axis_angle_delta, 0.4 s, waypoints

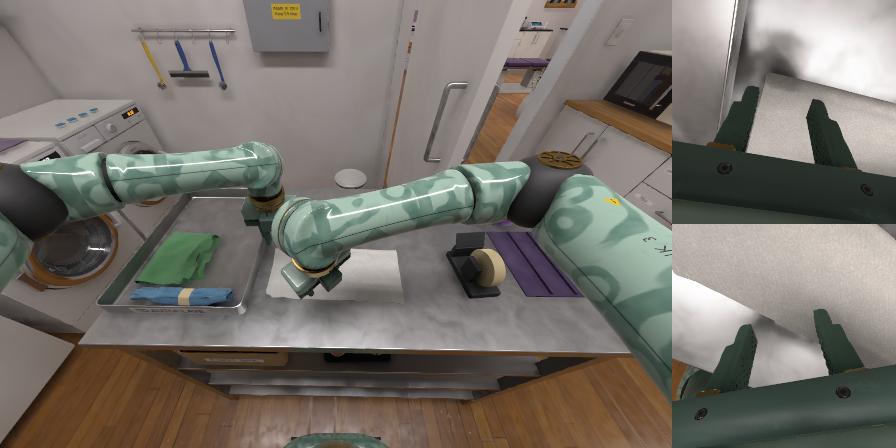R 405 30 73, 25 -1 -97, 64 -75 17, 52. L 527 138 59, 4 0 -100, 5 -100 0, 44. Base. Head 0 45. Camera 164 0 476, 71 0 -71, 0 -100 0

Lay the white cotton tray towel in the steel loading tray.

right position: 0.6 5.3 -1.0; rotation: 0.23 -0.09 -0.97 30.3; gripper: 5.5
left position: 0.2 -0.1 -0.4; rotation: 0.00 -0.25 -0.97 2.5
base: 0.0 0.0 0.0
head: -0.1 0.0
